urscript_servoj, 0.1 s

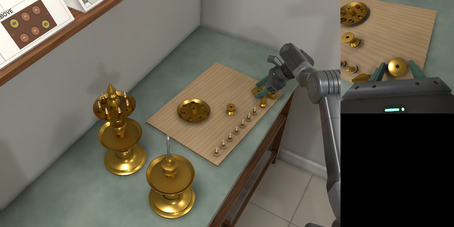R joints 68 73 30 41 70 -85, 426 -683 826, 64 6 -77, 8 -100 0, 67. Torso joints 411. Base. Camera 346 550 1912, 26 -65 -72, -94 -34 -4
servoj([1.1925, 1.2664, 0.5241, 0.7142, 1.2145, -1.4850])
rq_move(100)
set_torso([0.411])
set_base([0.000, 0.000, 0.0000])

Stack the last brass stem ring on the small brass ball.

servoj([1.1920, 1.2687, 0.5222, 0.7139, 1.2148, -1.4840])
rq_move(193)
